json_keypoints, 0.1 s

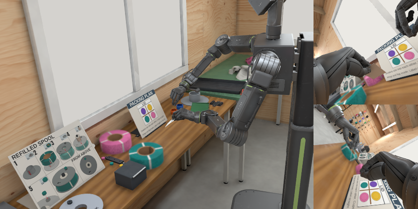R 572 -98 157, 35 43 -83, 8 87 49, 0, tips 13 35 104, 20 42 105, 5 41 105, -8 35 51, -18 34 46. L 527 49 136, 83 0 -56, -55 -16 -82, 0, tips 12 -34 104, 20 -42 105, 4 -44 104, -9 -36 48, -18 -34 44. Base. Camera 46 1527 871, 34 -86 -38, -94 -34 -7
{"right": {"points": [530.2, -150.1, 256.5, 571.6, -106.9, 152.0, 573.2, -89.5, 161.7], "thumb": [12.7, 34.5, 104.5], "index": [19.7, 41.7, 104.9], "middle": [5.3, 41.1, 105.1], "ring": [-8.2, 35.0, 50.7], "little": [-18.1, 33.9, 46.1]}, "left": {"points": [427.7, 48.8, 203.3, 521.9, 47.2, 128.3, 532.9, 50.4, 144.7], "thumb": [12.4, -33.7, 104.0], "index": [19.9, -42.0, 105.5], "middle": [4.5, -44.3, 104.4], "ring": [-8.9, -35.8, 48.2], "little": [-18.0, -34.1, 43.7]}, "base": [0.0, 0.0, 0.000]}

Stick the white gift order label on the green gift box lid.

{"right": {"points": [530.0, -150.3, 256.5, 571.5, -107.0, 152.0, 573.1, -89.6, 161.8], "thumb": [12.8, 38.6, 103.3], "index": [19.0, 39.0, 104.2], "middle": [5.2, 38.7, 103.9], "ring": [-8.3, 34.6, 50.8], "little": [-17.9, 34.0, 46.1]}, "left": {"points": [427.5, 48.6, 203.4, 521.7, 47.1, 128.4, 532.7, 50.2, 144.8], "thumb": [13.2, -39.0, 102.2], "index": [20.0, -42.3, 104.5], "middle": [4.7, -41.6, 103.1], "ring": [-9.0, -36.0, 47.9], "little": [-17.7, -34.1, 43.7]}, "base": [-14.2, -59.7, 0.020]}
